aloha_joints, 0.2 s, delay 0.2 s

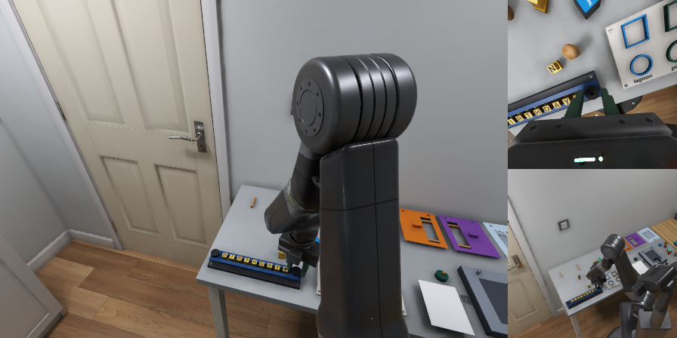R joints -61 35 112 0 33 -132, 290 282 854, 0 0 -100, 22 -97 0, 33. Torso joints 447. Base. Camera -107 64 1506, 58 58 -57, 71 -71 0
[-1.066, 0.611, 1.961, 0.001, 0.572, -2.304, 0.30, 0.447, 0.000, 0.000, 0.000]

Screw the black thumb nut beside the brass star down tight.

[-1.069, 0.610, 1.968, -0.006, 0.560, -2.573, 0.00, 0.447, 0.000, 0.000, 0.000]
